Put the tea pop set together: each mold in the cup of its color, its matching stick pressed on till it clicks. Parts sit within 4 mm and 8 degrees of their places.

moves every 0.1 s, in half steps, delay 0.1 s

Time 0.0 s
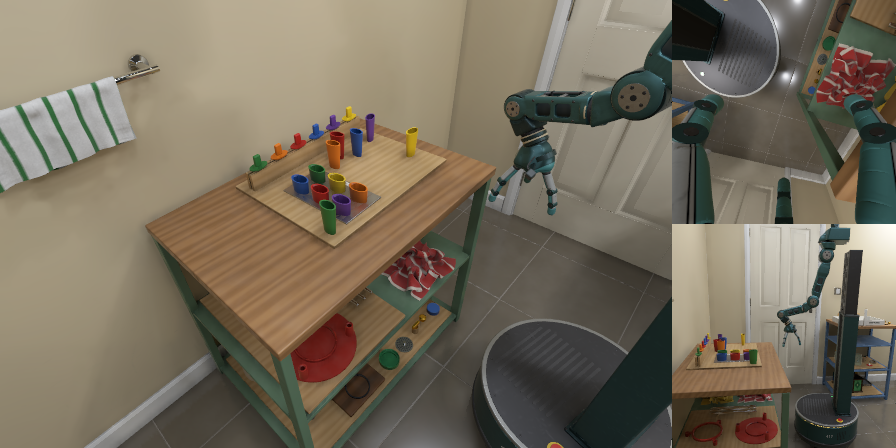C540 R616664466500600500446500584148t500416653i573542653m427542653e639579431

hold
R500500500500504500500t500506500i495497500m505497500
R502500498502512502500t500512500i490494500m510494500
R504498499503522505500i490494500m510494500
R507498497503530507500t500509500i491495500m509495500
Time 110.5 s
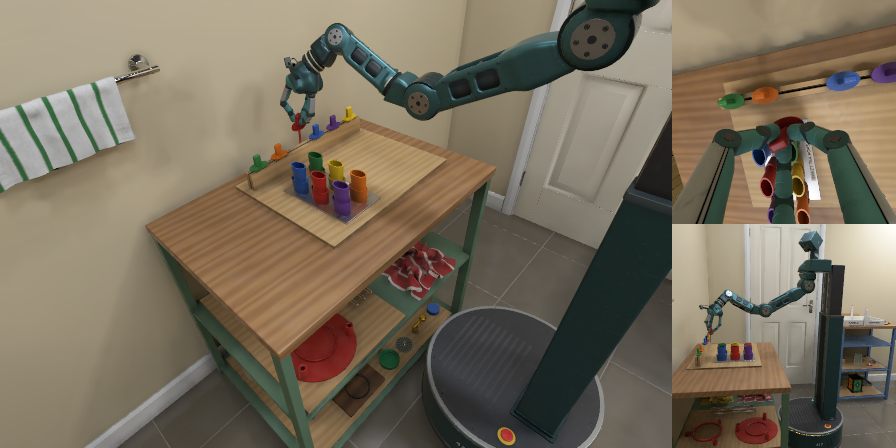C540 R465620511474596509596524514011t500485652i511507651m488507651e546593472

R517498448499462496500i491493495m510492494
R515496446499462496500i491493495m510492494
R517500446499462496500i491493495m510492494
R517500446499462496500i491493494m510492493
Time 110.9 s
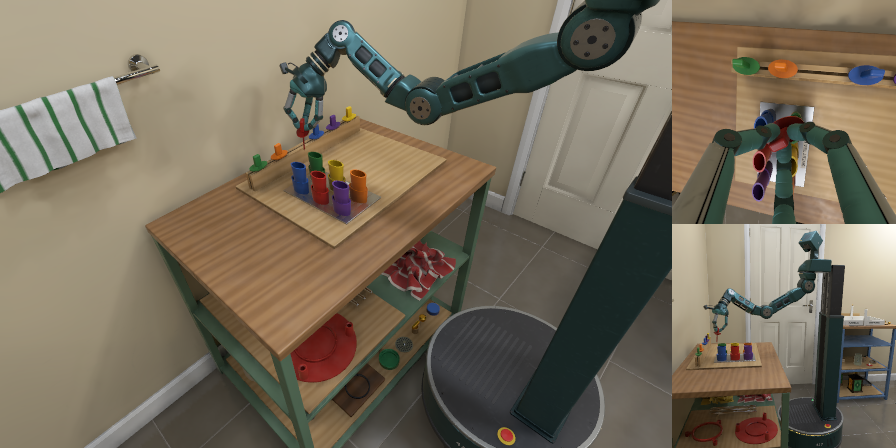C540 R469619500475597502589522540011t500485652i511507651m488507651e547595471

R517500448499462496500i491493494m510492493
R515500448499462496500i491493494m510492493
R515500446499462496500t500510495i491493495m510492494
R517500446499462496500i491493495m510492494
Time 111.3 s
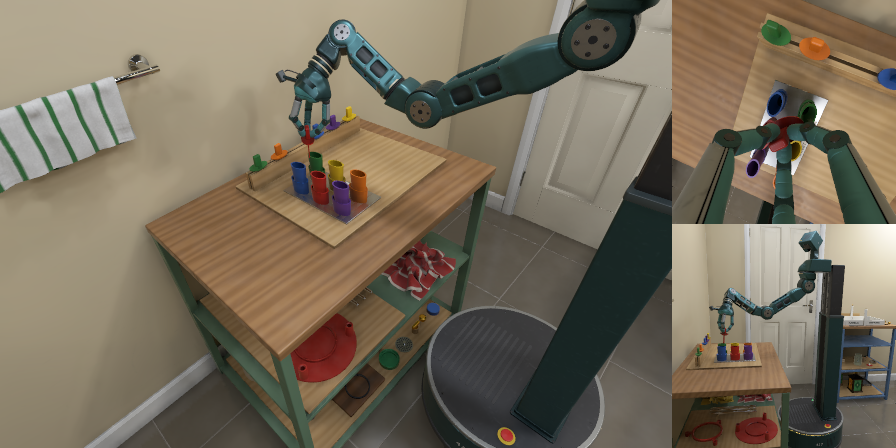C540 R472619489478598496575520563011t500485652i511507651m488507651e546596469

R517500448499464496500i491493495m510492494
R515502450499464496500i491493495m510491494
R513504456499468496500i491493495m510491494
R509506467498476498500i491493495m509491494
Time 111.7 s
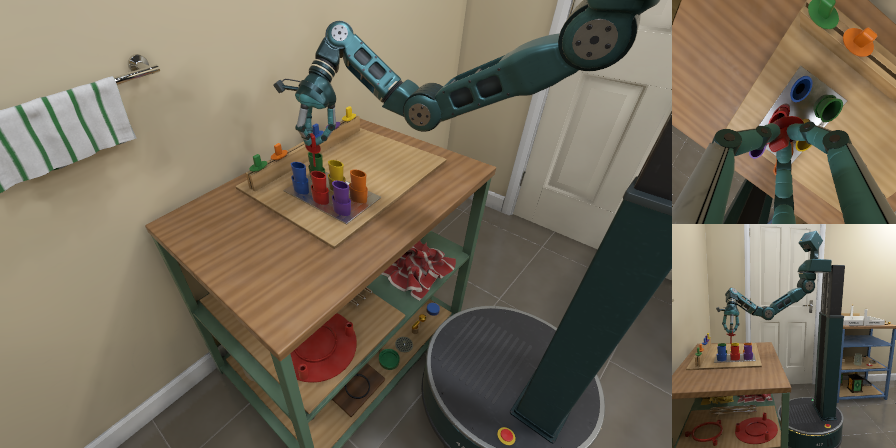C540 R476619478483598490557518580011t500485651i511507651m488507651e545597466

R506506481498486500500i491493494m509491493
Ri491493494m509491493
Ri491492494m509491493
Ri492493495m509491494
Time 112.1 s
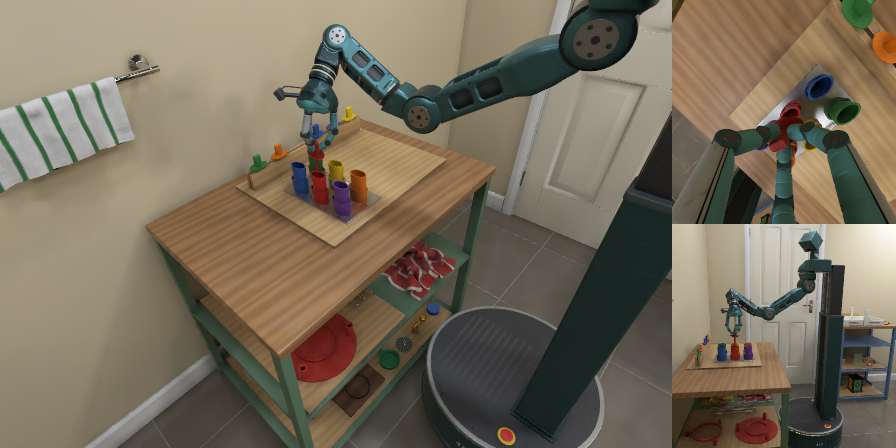C540 R477620473485598488547518587011t500485651i511507651m488507651e544597465

Ri492493495m509491494
R500504500500496498500i492492495m509491494
R500516502498490498500i492492495m509491494
R500532502498482498500i492492495m509491494
R497548505496474497500i492492495m509491494
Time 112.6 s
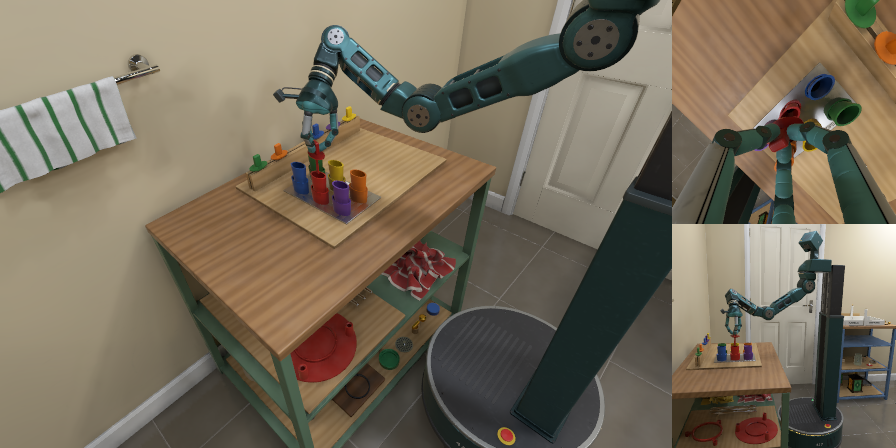C540 R477622473486598487544518588011t500485651i511507651m488507651e544597465

R495550503497472495500i492492495m509491494
R497546504496476497500i492492495m509491494
R498536500498484498500i492492495m509491494
R500528500i492492495m509490494
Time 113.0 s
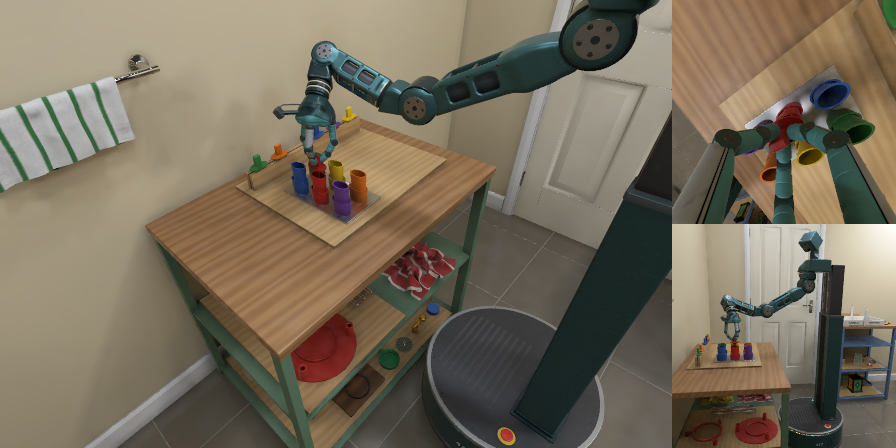C540 R477631474492598482528519594011t500485651i511507651m488507651e542592467

R500520500i492492495m509490494
R500520500i492492495m509490494
R500522502t500511495i492492495m509490494
R500526500i492492495m509490494
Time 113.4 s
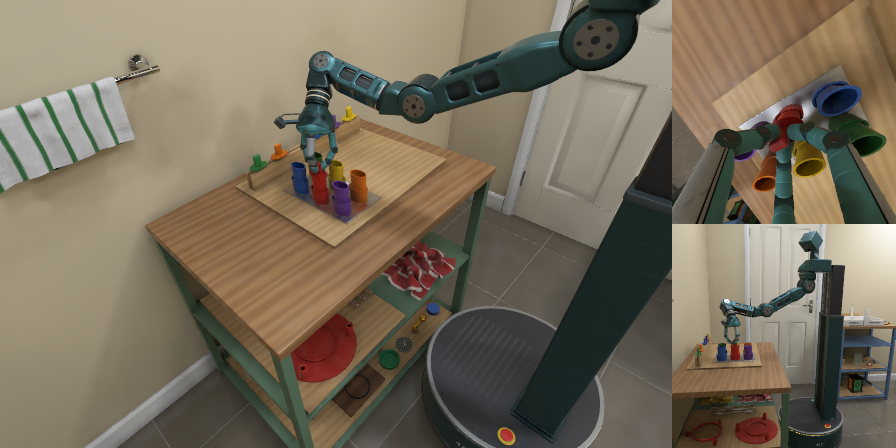C540 R477637474493598482526519595011t500485651i511507651m488507651e541592467

R502534500i493493495m509490494
R502542498t500510496i495494497m508490494
R502542498t500509496i492495496m511494494
hold
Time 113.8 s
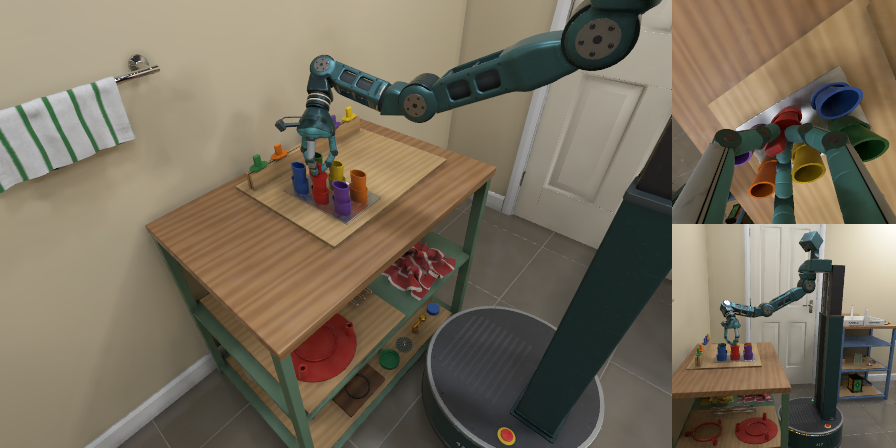C540 R477639474491598482525519595008t500486651i509505649m489506650e541591467

hold
R501512496
R501490496
R499486496
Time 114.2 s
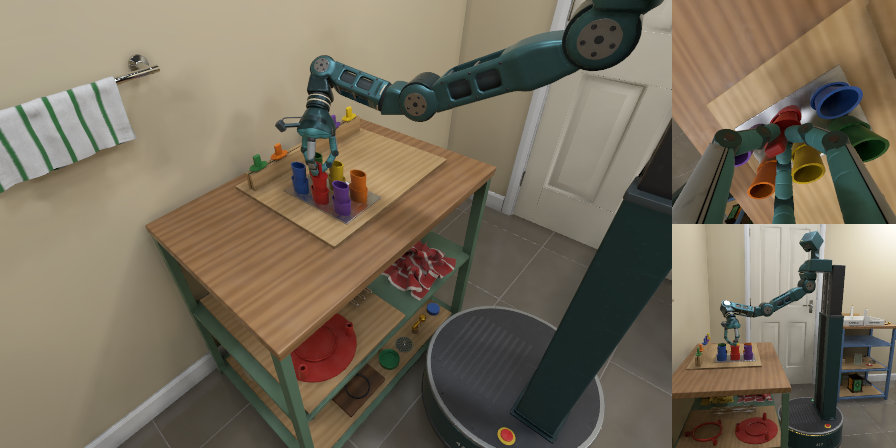C540 R477639474492598483526519595008t500485651i509505649m489507650e541591467

R500488498t500507497i494497497m508495496
Rt500503499i498499499m503498499
Rt500499500i501500500m499500500
Ri501501500m499501500
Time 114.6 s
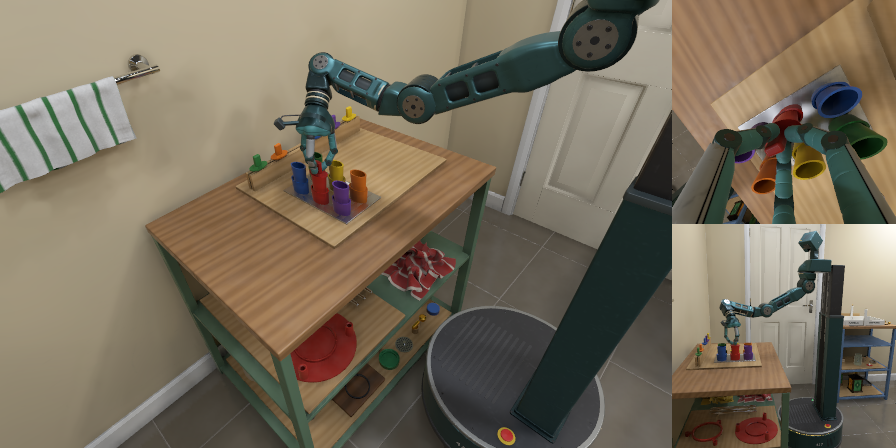C540 R477637474493598482526519595009t500485652i509505650m489507651e541592467

Rt500498499i502501499m498501499
Rt500498499m498501499
Rt500494500i506504501m494503500
Ri508505502m494504501
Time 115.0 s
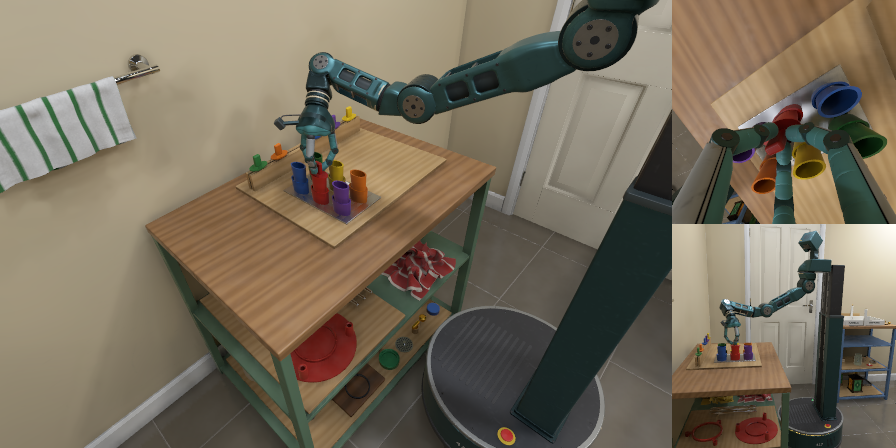C540 R477637474493598482526519595013t500482652i510506649m487508650e541592467

Rt500495501i508505503m495503502
Ri506503502m497502501
Rm498501501
Ri502501501
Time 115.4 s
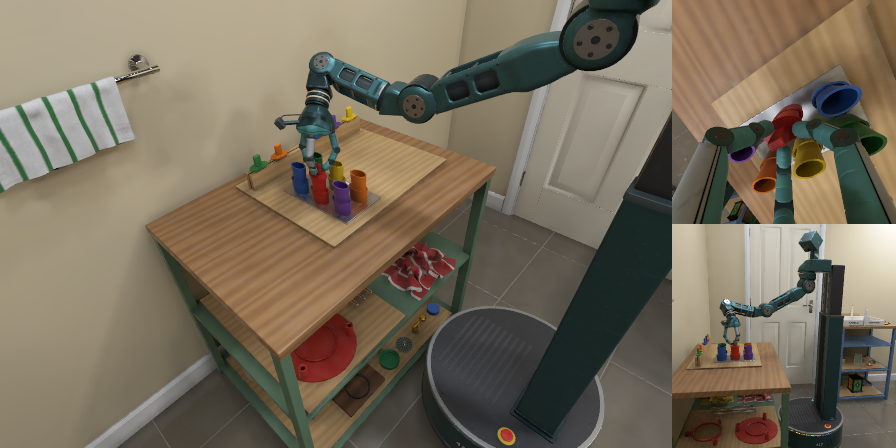C540 R477637474493598482526519595028t500477652i519511652m481511652e541592467

R500496500
R500480500500504500500
R501462504500508502500
R504454521500520502500
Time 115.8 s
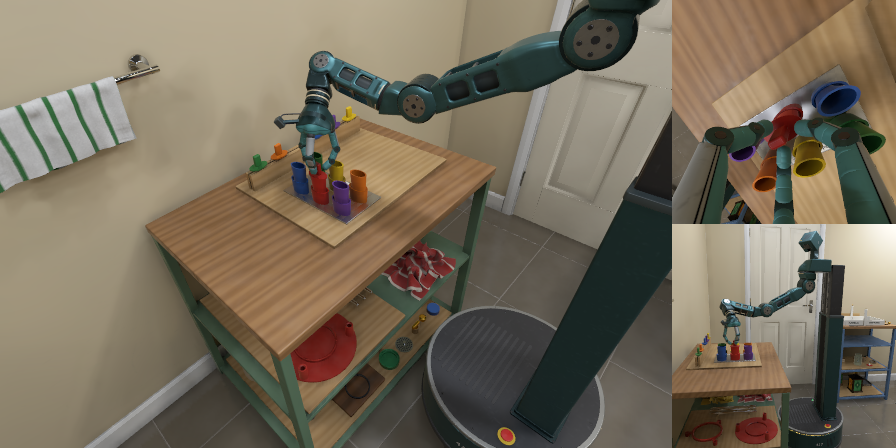C540 R477635474493598482527519594030t500476653i520512653m480512652e541592467

R507458542502532502500
R510472559502540502500
R510488568501540504500
R510500570501540504500
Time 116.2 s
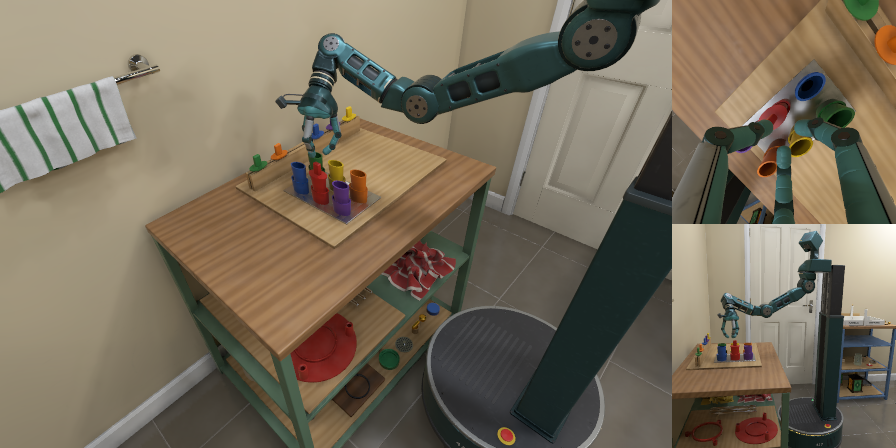C540 R478627481488598485544519588030t500476653i520512653m480512652e545594470

R510504570502540502500
R509504571502540502500
R511504572503540505500
R511504572503542505500
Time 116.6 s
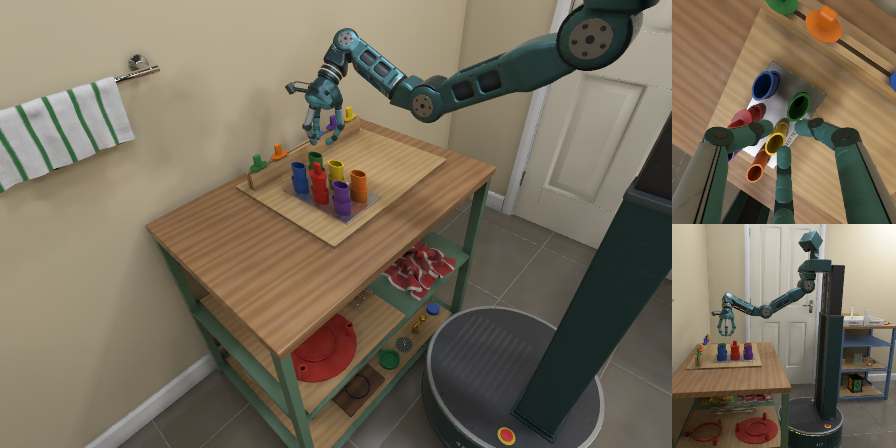C540 R480627496482598490567520571030t500476653i520512653m480512652e550596474

R510504570504542503500
R510504570502540502500
R510506570503540505500
R509504571503540505500
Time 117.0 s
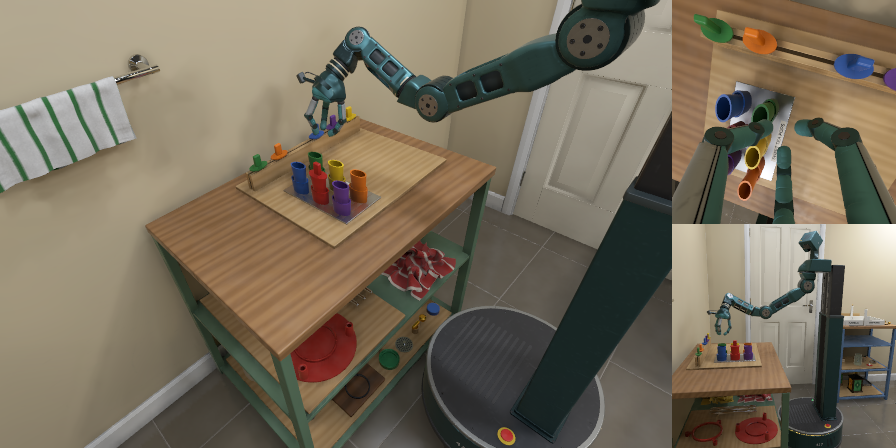C540 R482628511478597497585521549030t500476653i520512653m480512652e554597478

R510504570504540503500
R510504570502540502500
R510504570501540504500
R509504571503540505500
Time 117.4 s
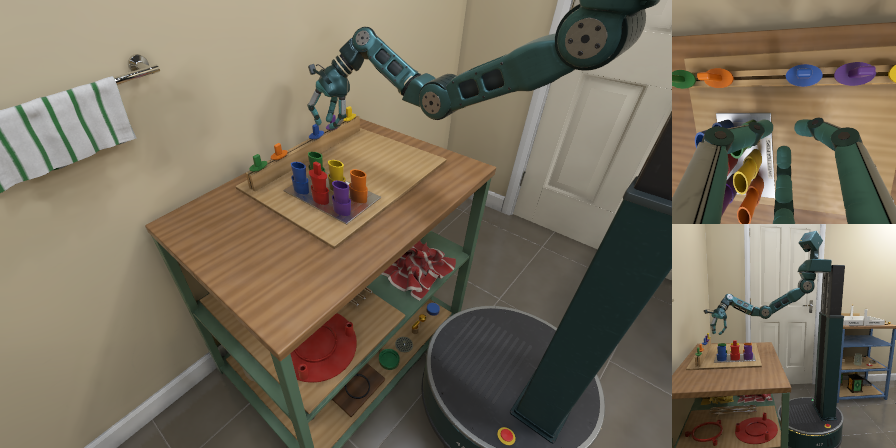C540 R484629526476597505595522523030t500476653i520512653m480512652e557597481

R508504571504540503500
R508506569504542503500
R510506570504542503500
R510508568504540503500
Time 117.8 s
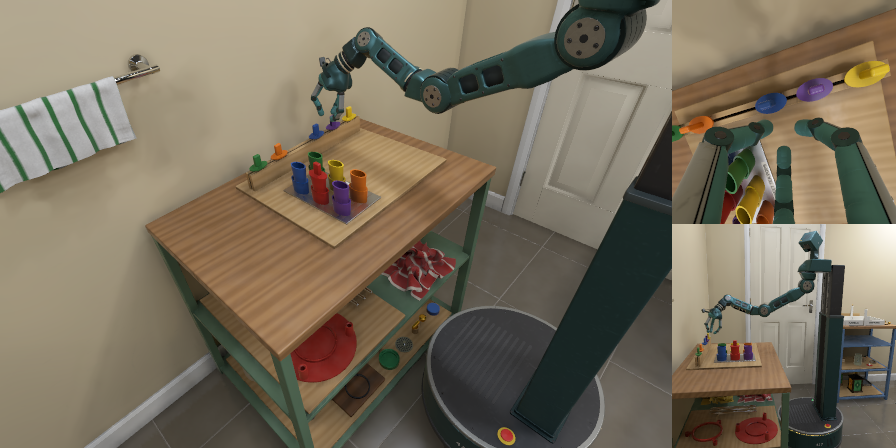C540 R485630541476596514597525495030t500476653i520512653m480512652e558594483

R507506565503536505500
R506508550502530502500
R505506536502520502500
R503504517502510500500
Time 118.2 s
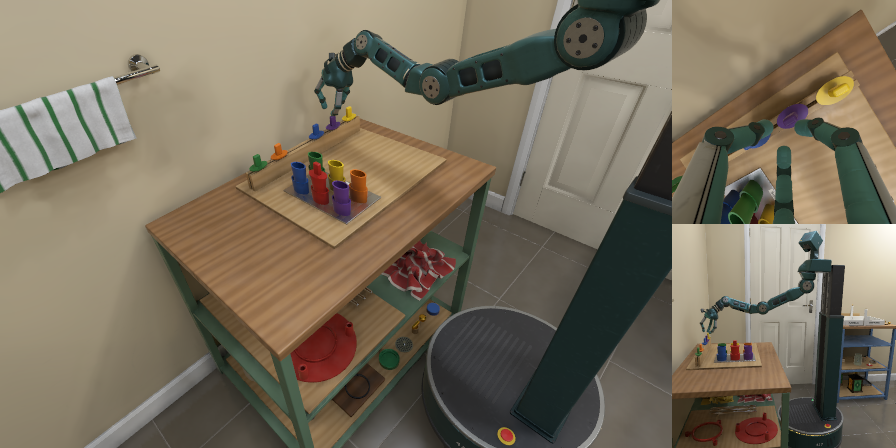C540 R487631554479596520592527470030t500476653i520512653m480512652e557590486

hold
hold
hold
R500518500t500499500i501501500m499501500
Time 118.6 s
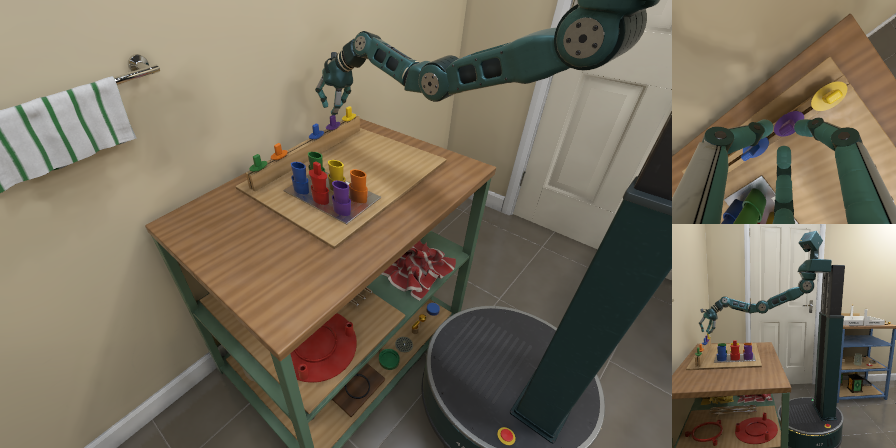C540 R488632556479595522590527467030t500476653i520512653m480512652e557589487

R500534500t500501500i499499500m501499500
R500546498500502500500t500504499i495497498m504498499
R498542500t500503500i498499500m501499500
R498536500t500502499i498499499m501499499
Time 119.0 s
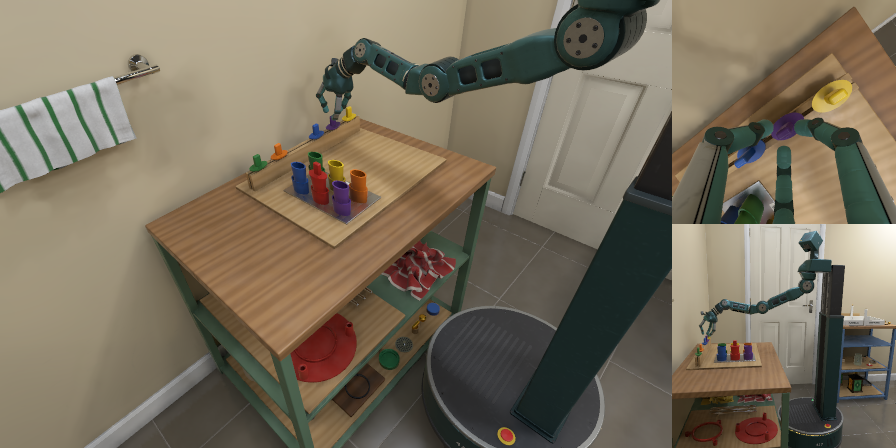C540 R488638556480595522590527466029t500477652i519511652m480511652e557590487

R500524500t500505498i494497498m505497498
R500514500t500501500i499500500m501500500
Rt500504499i495497498m505497499
R500500500t500506498i492495496m508495497
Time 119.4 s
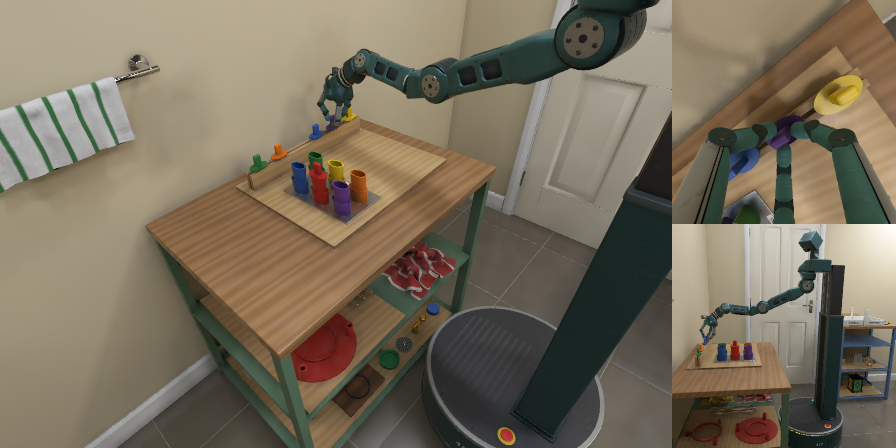C540 R487644556480595522590527466019t500482651i515509651m484509651e557590486

Rt500501501i500500501m501499501
Rt500497501m498501502
Rt500501500i500500501m501500500
R500500500t500507497i493496496m508496496
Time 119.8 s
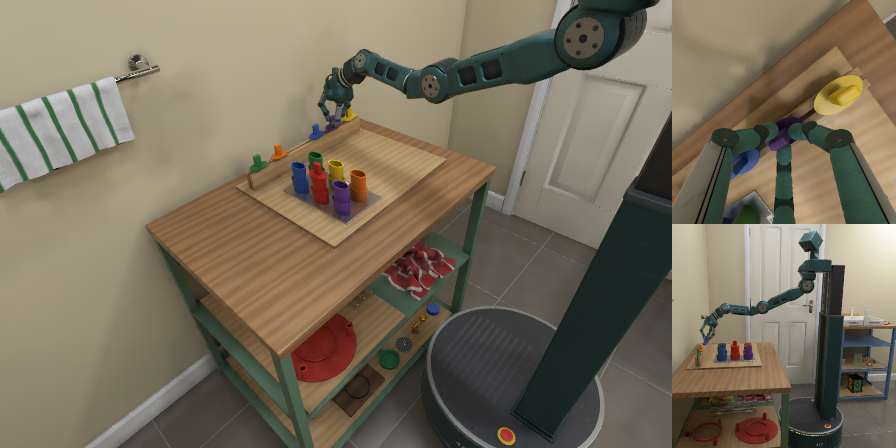C540 R487643556479595523590527466016t500482652i514508651m486508651e557590486

Ri491495495m509495495
Rt500505498i494497497m506496497
Rm506496497
hold
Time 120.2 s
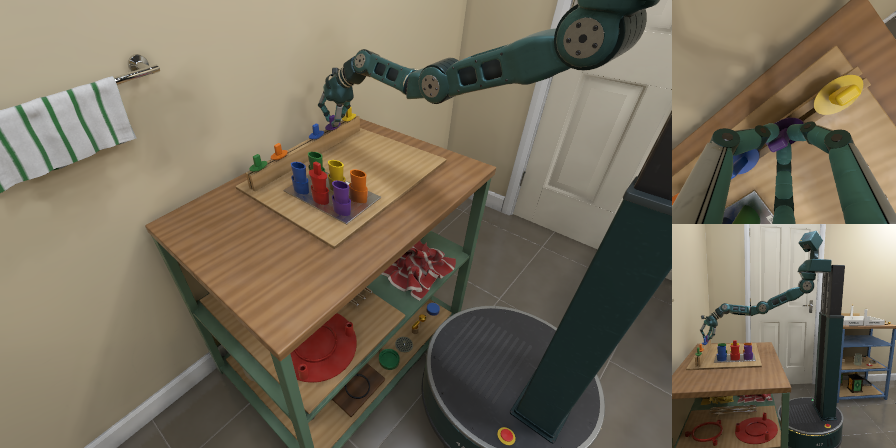C540 R487644556480595522590527466012t500485651i512507650m487507651e557590486

hold
R500494500
R500482500e502486498
R500466500e502470500
R500450500e502460500
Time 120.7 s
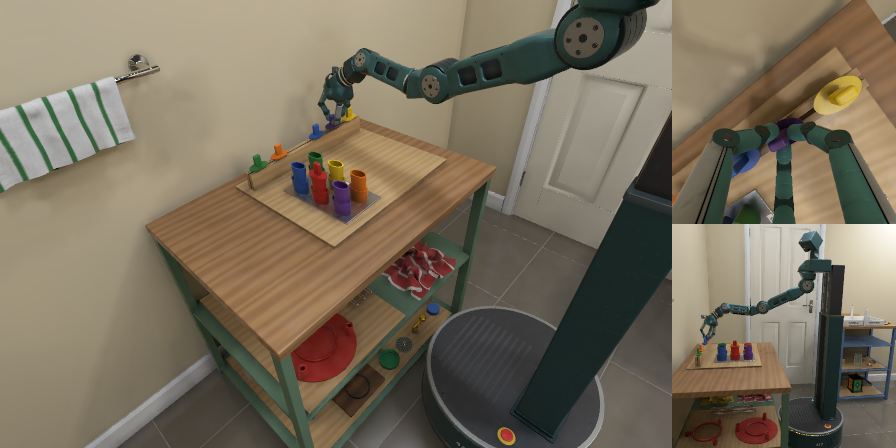C540 R488642556480595523590527466012t500485651i512507650m487507651e557589486

R500450500e502462498
R500458500e502464498
R500464500e502464498
R500472500e502462498
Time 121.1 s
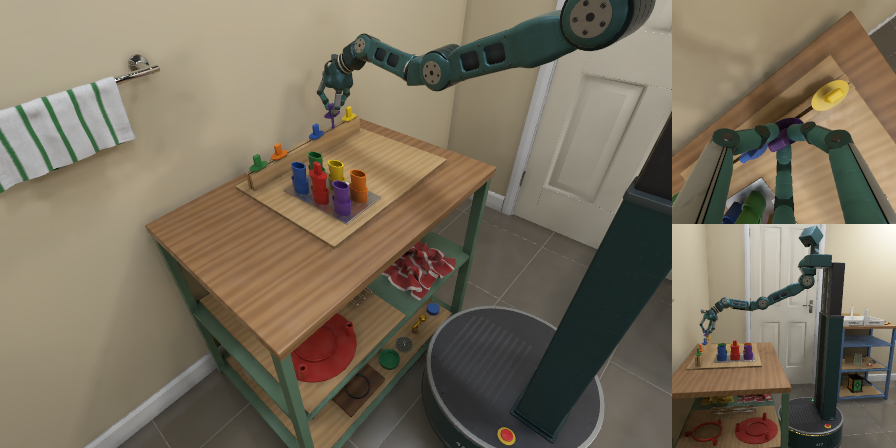C540 R488632556479595523590527466012t500484651i512507650m487507651e557581486

R500484500e500470500
Rt500505498m506496497e500484498
Rt500506498i495497498m507496497
hold
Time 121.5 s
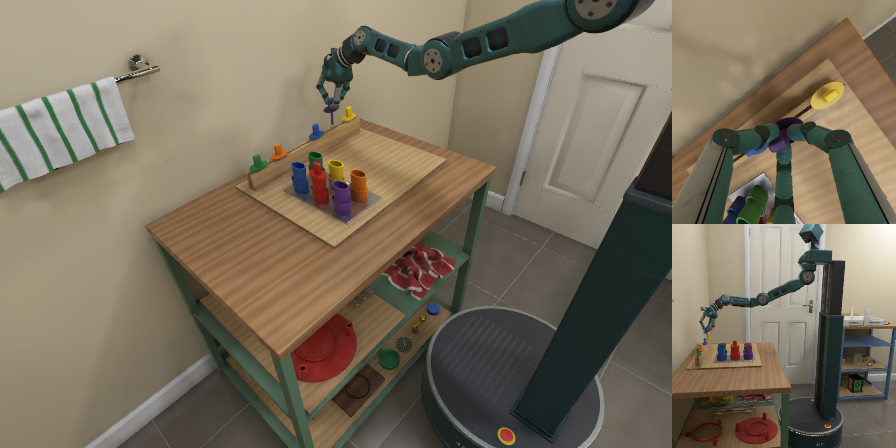C540 R488629556479595523590527466012t500485651i512507650m488507651e557575486

Ri494497498
R500498500500498500500m507495496
R500486490500492500500
R503474476500486500500
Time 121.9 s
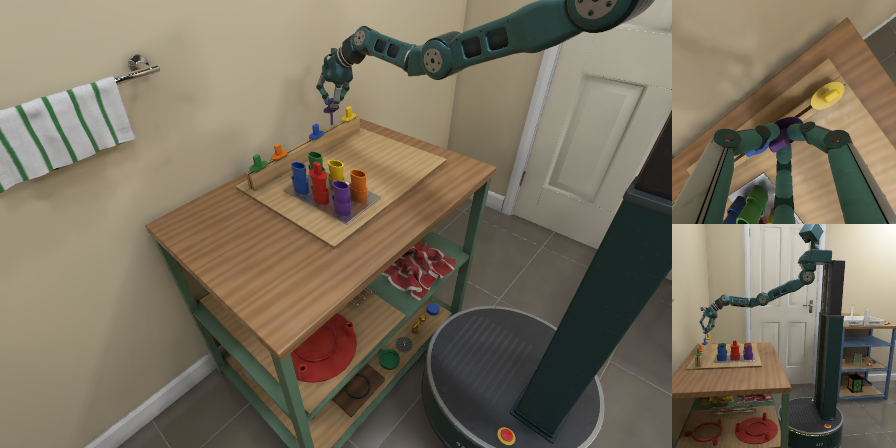C540 R487629556479595522590527466011t500485651i511507651m488507651e557575486

R504472450500476498500
R504474425499466496500
R503478409499462496500t500507497i492496496m509494495
R504484405498460498500t500508496i491495495m510494494
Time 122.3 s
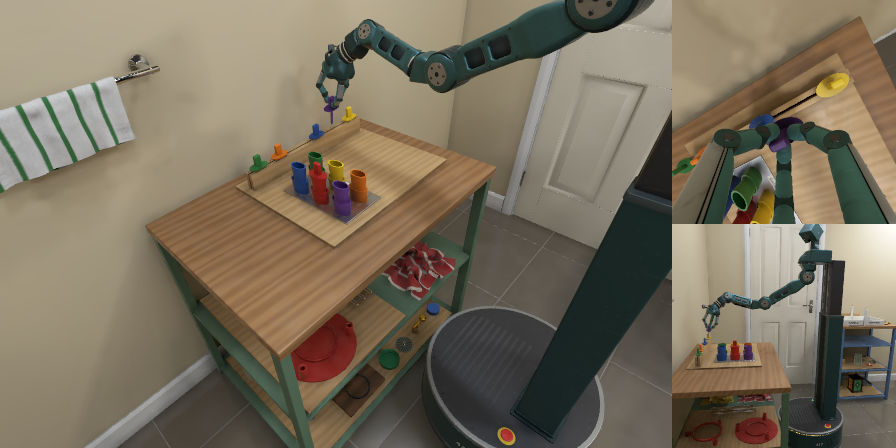C540 R488623547477595519595526481011t500485651i511507651m488507651e560583482

R506492403499460496500m510494494
R506494403499460496500m510494494
R504496403497460495500i492496495
R502496402497460495500m510494494
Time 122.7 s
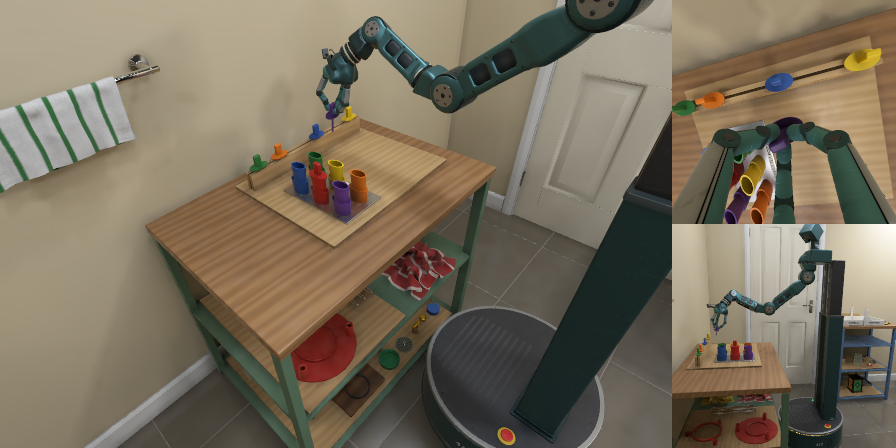C540 R489621527475596513597524508011t500486651i511506651m488507651e562592475

R504496403497460495500
R504498403499460496500
R504498405499460496500
R502498402497458495500
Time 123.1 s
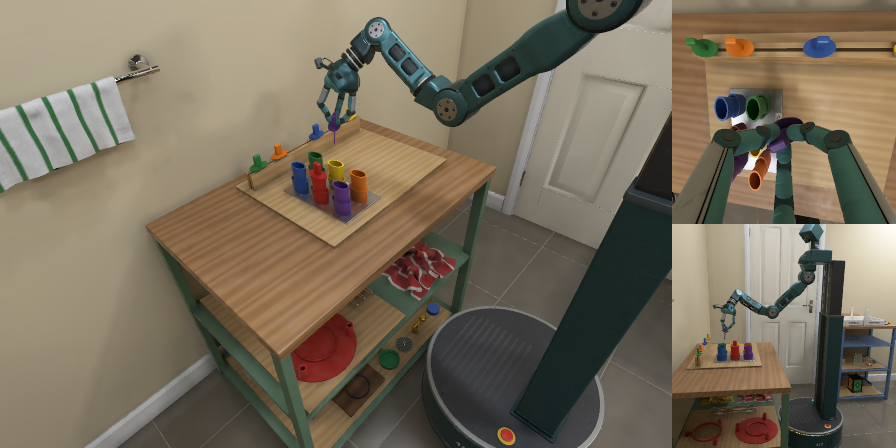C540 R490620507475597505591521535011t500486651i511506650m488507651e563598469

R504498403497460495500
R504498403499460496500
R504498405498460498500
R504498405496460497500
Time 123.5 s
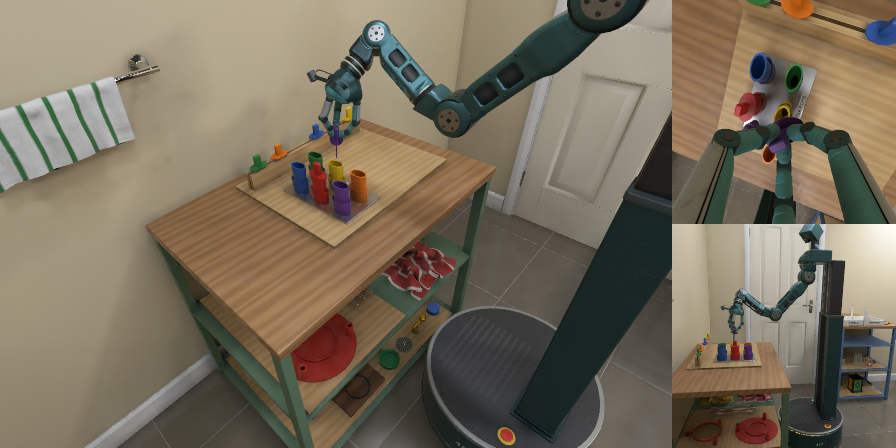C540 R491620486478597498578519560011t500486651i511506650m488507651e562601462

R506500405497462495500
R504502411499464496500
R503504429499470496500
R501506449498478498500
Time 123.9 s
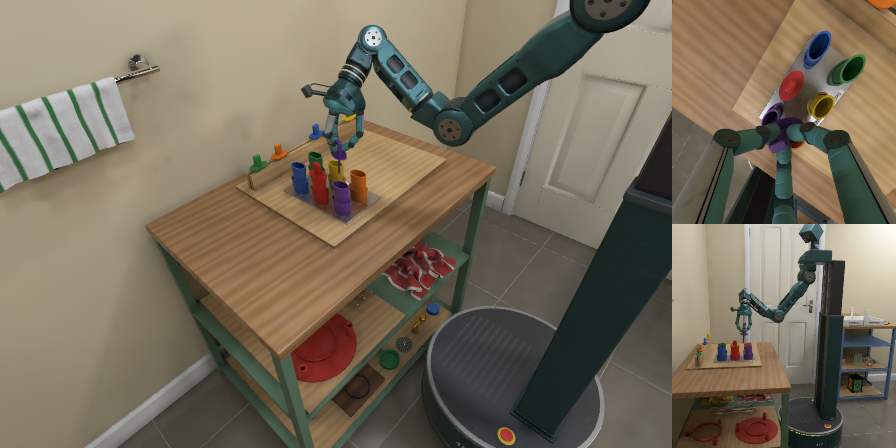C540 R492620467481598492559518579011t500486651i511506650m488507651e560603456

R501504474
R502502492498496500500
hold
R500498502
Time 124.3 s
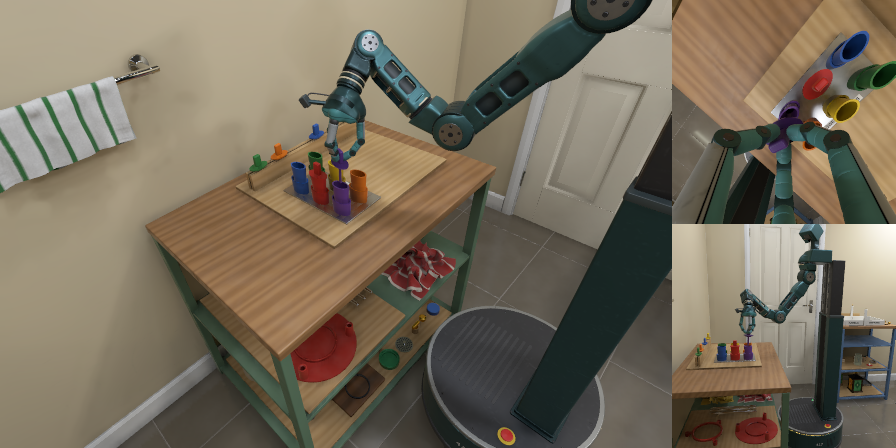C540 R493621460483598489551518584011t500486651i511506650m488507651e560603453

hold
R500490500i492496496m510493494e500490500
R500476500e500474500
R500460500e500460500
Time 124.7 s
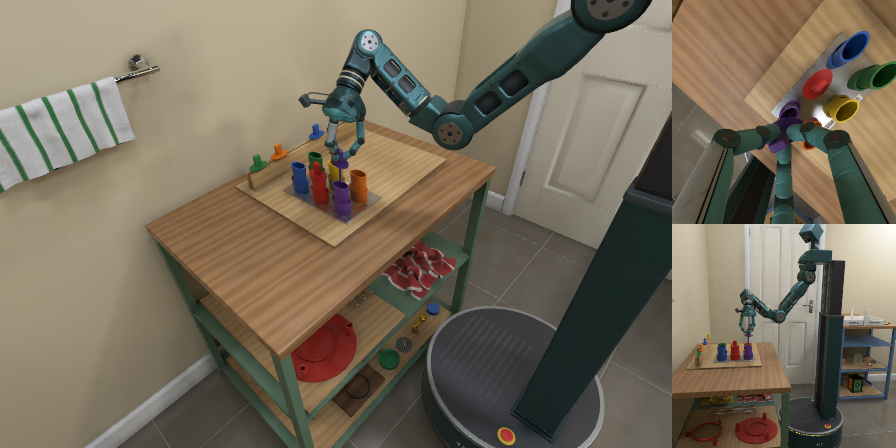C540 R493620460483598489551518584011t500486651i511506650m488507651e559602454

R500456500e500456500
R500460500e500460500
R500476500e500474498
hold
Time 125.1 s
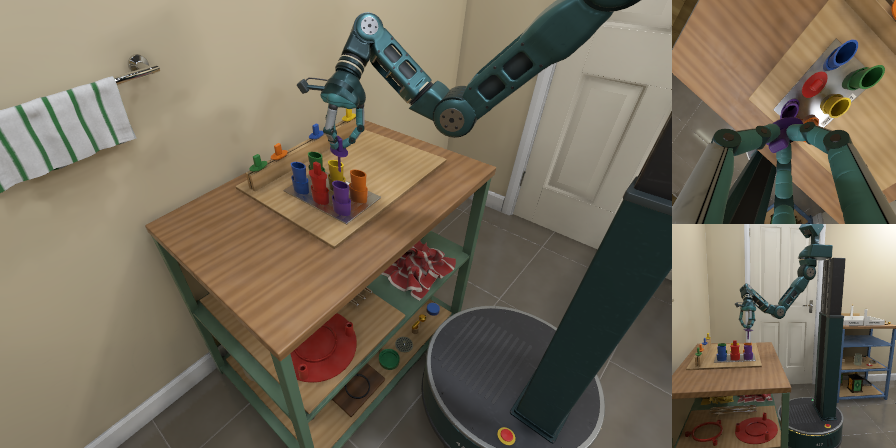C540 R493611460483598489551518584011t500486651i511506650m488507651e559594454

hold
Ri492497497m510493494
hold
hold
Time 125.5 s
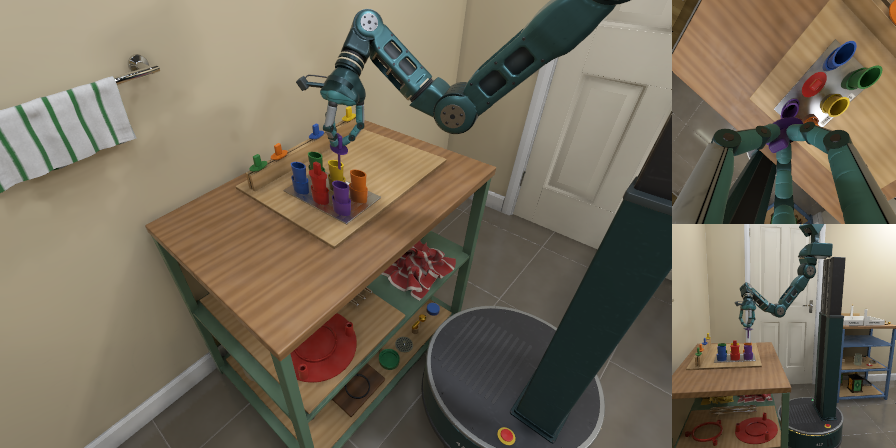C540 R493610460483598489551518584011t500486651i511506651m488507651e559593454

R498500502500496498500
R495508503498494498500
R495528505497490495500
R497546504495488493500i492497496m510493494
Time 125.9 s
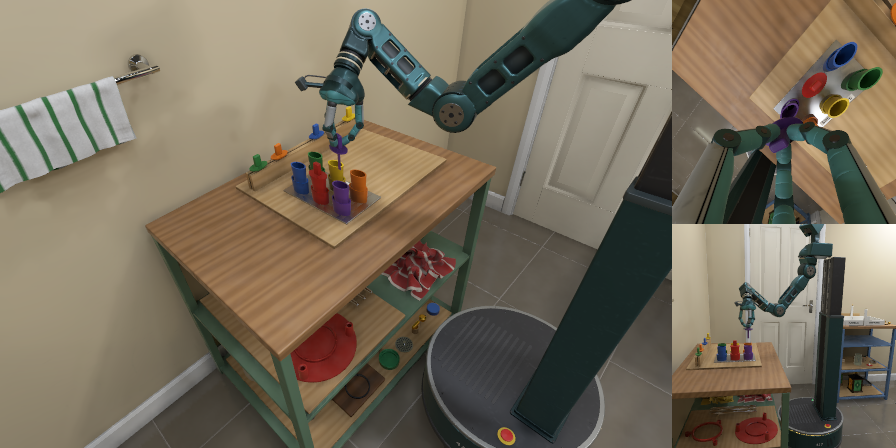C540 R492611460485598488549518585011t500486651i511506651m488507651e559592454

R498544502497488495500
R498532500498492498500
R500516500498496498500
hold
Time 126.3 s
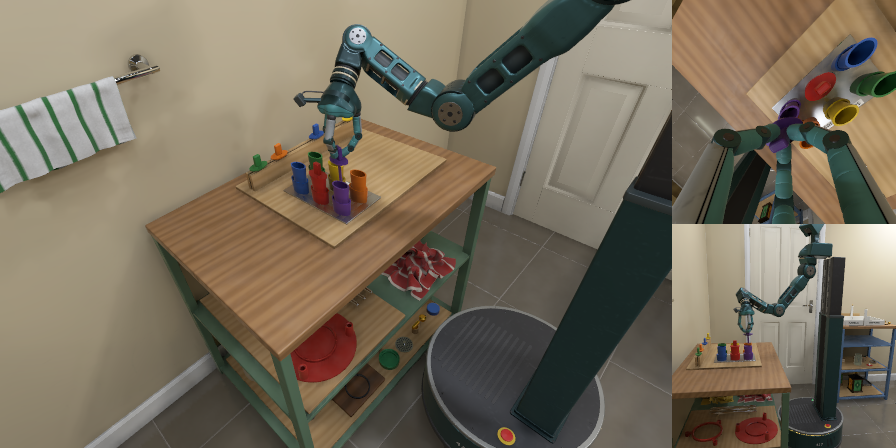C540 R492619461489598485543518588011t500486651i511506651m488507651e558592455

hold
R498508502502496502500
R497520504502490502500
R498536502504484503500i492497496m510493494
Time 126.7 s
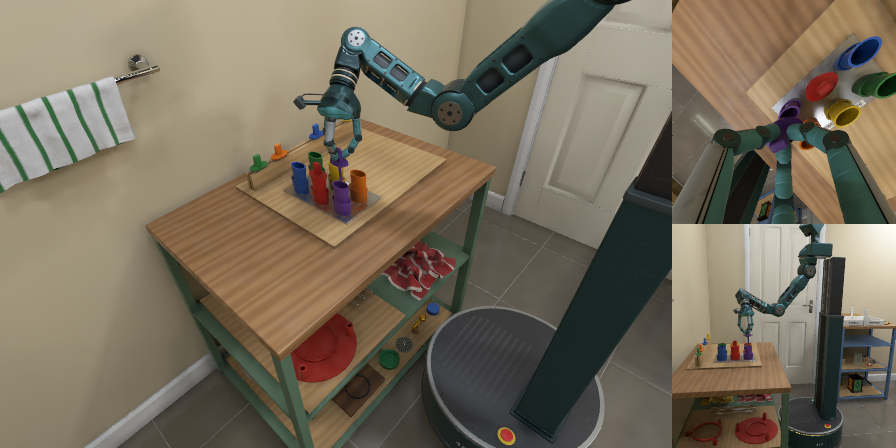C540 R492620461490598485542518589011t500486651i511506651m488507651e558591455

R500548498503478505500i492497496m510493494
R503552496503478505500i492497496m510493494
R503548496503482505500i492497496m510493494
R502536498i492497496m510493494
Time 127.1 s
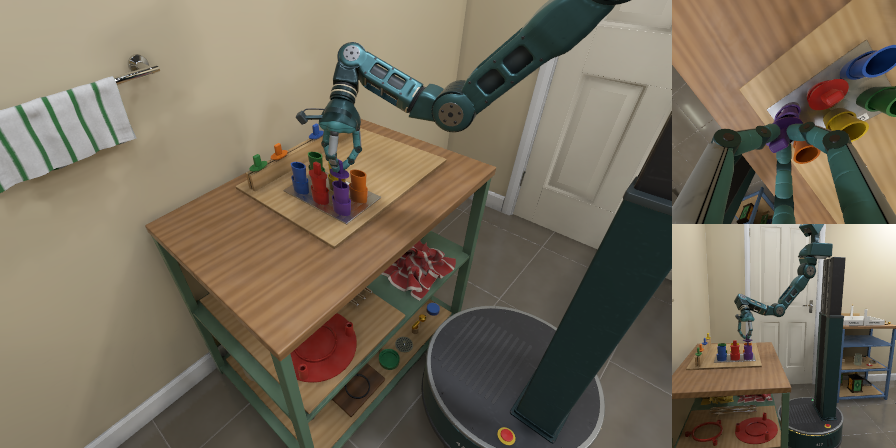C540 R492630461489598485529517594011t500486651i511506651m488507651e559592454

R502528500502496500500i492497496m510493494
R500522502i492497496m510493494
R500520500500500500500i492497496m510493494
R500522500i492497496m510493494
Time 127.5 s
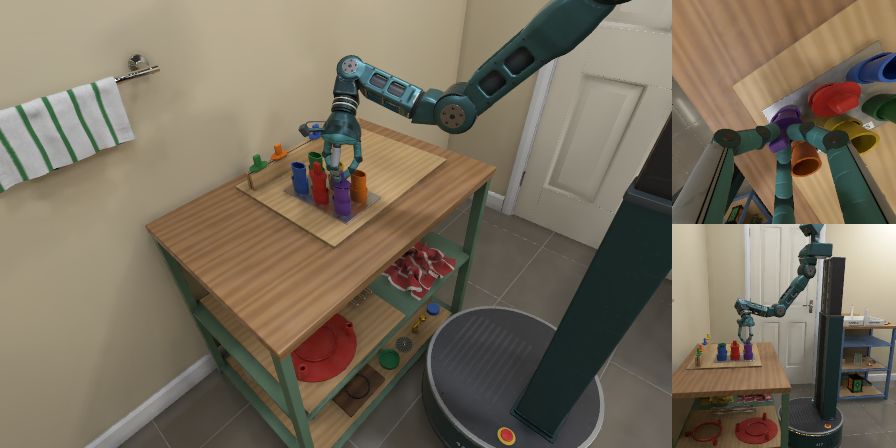C540 R492636460489598486524516596011t500486651i511506651m488507651e559593454

R502530500i492497496m510493494
R502538500i493497496m509493494
R502540498i495499498m509494495
R502536498i493496496
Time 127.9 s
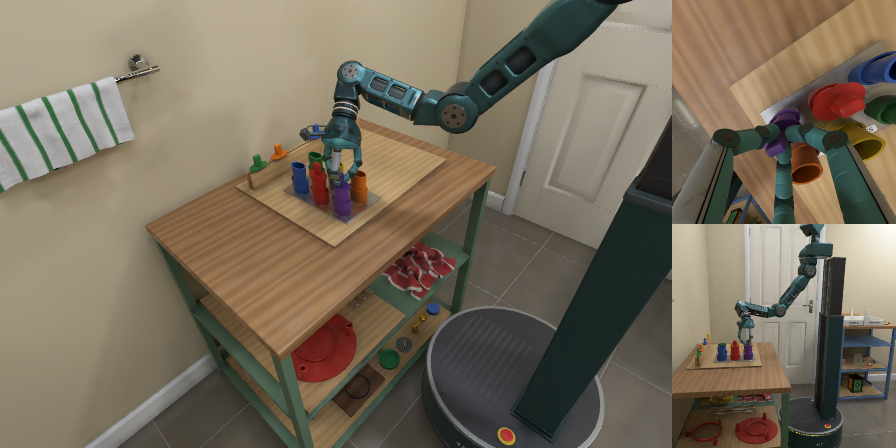C540 R491639461488598486524517596009t500485651i509505649m489506649e559593454

hold
hold
R502508498
R502486498
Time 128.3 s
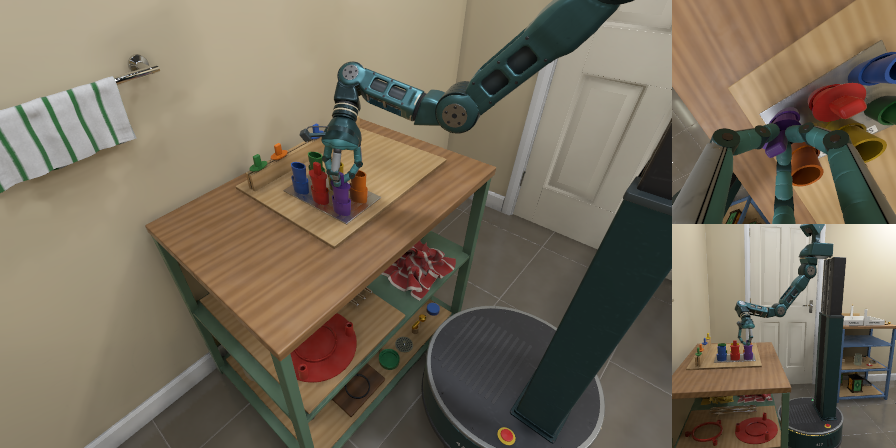C540 R491639461487598486524517596009t500485651i509505649m489506648e559592454

R500484498
Rt500506498i495497498m507496497
R502494498t500502499i498499499m502499499
Rt500499500i501500500m499500500
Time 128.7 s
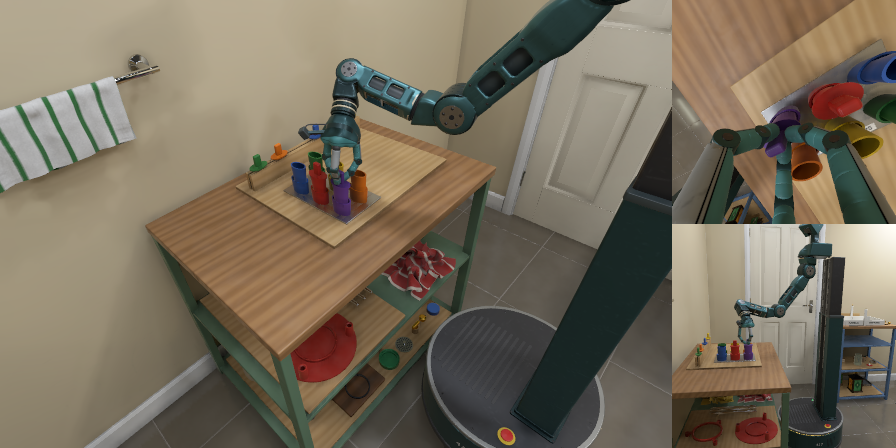C540 R491637461489598486524516596009t500485651i509505649m489506650e559593453

Rm499501499
Rt500498499i502501499m498501499
Ri502501500m498501500
Rt500496499i504502500m496502500
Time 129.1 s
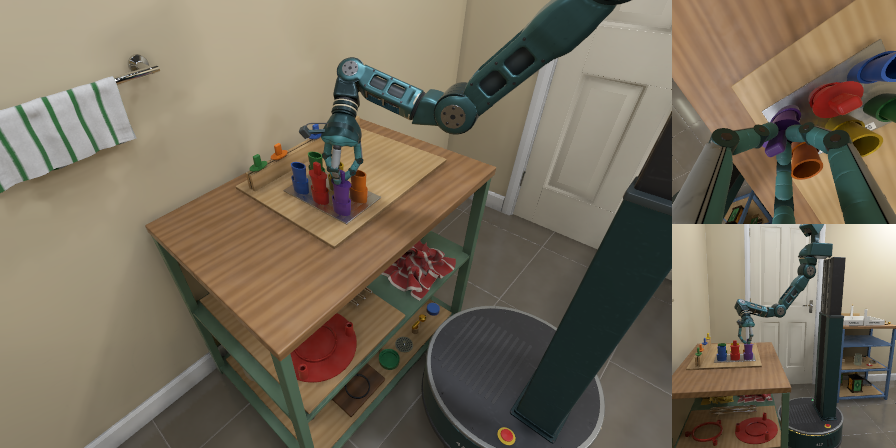C540 R492637460489598486524517596012t500483651i510506649m487507649e559593453

Ri505503501m497502501
Rt500496501i506504502m496503502
Ri506504502m496502502
Rt500497502i505503502m496502502
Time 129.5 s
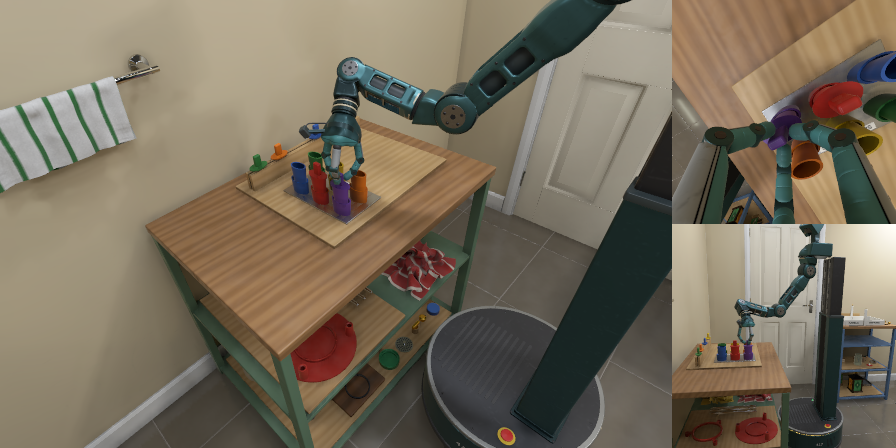C540 R492637460489598486524517596021t500479651i515509650m484509650e559593453

Rt500498501m497502501
R500496500i502501501
R500482500i502501501
R500466502500504500500
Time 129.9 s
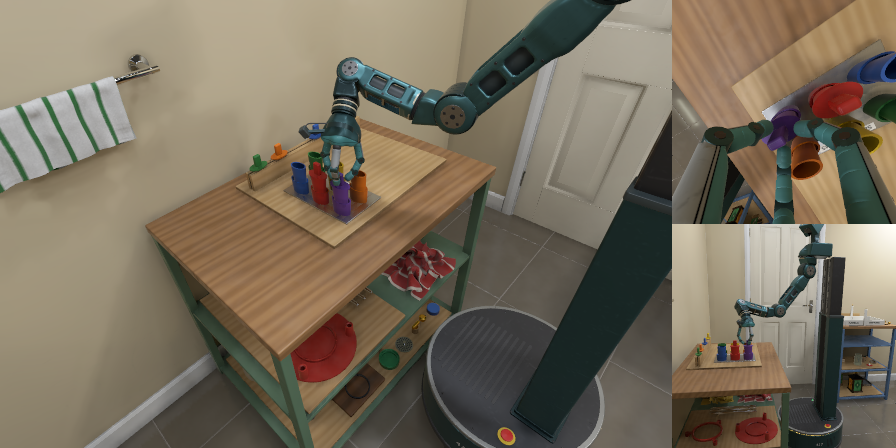C540 R492637460489598486524517596030t500476652i520511652m480511652e559593453

R497460516502516500500
R493462535504528501500
R489472551506534501500
R488484559506534501500
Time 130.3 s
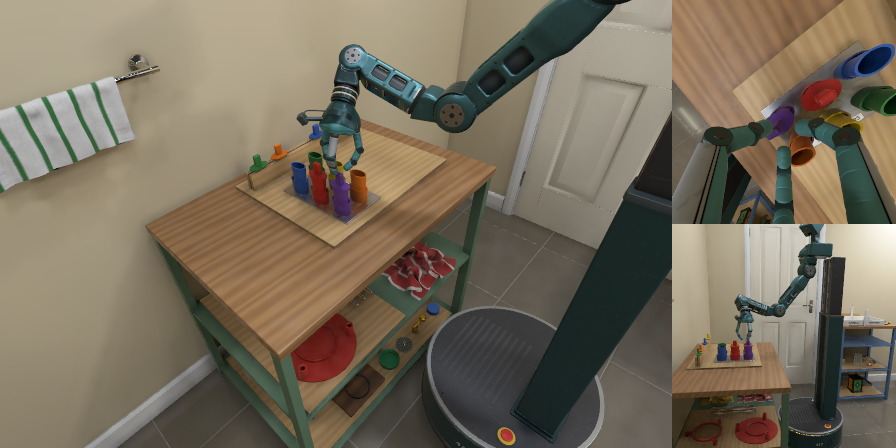C540 R491629464487598489534515593031t500476652i521512652m480512652e559592455

R486490565506536501500
R486490565506536501500
R486492565506536501500
R487494563506534501500
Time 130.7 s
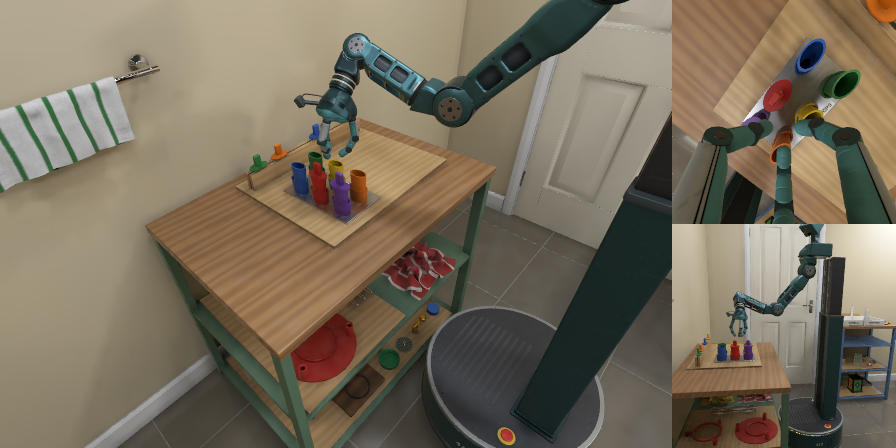C540 R488626477484599496557512582031t500476652i521512652m480512652e559591458

R487498563506534501500
R488504557506532501500
R491510541504524501500
R495514523504516501500
